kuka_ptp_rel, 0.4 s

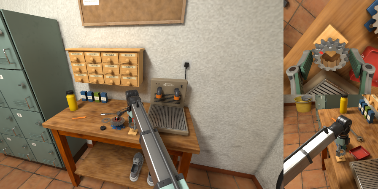R joints -32 107 166 163 0 -107 -103, 693 398 72, 0 0 -100, 70 71 0, 66. Torso joints 461. Base. Camera 45 190 606, 89 20 -41, 22 -98 0

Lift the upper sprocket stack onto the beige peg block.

PTP_REL {A1 0.01, A2 -2.80, A3 -4.9, A4 -4.9, A5 0.00, A6 2.80, A7 -0.01}
GRIP(56.2)
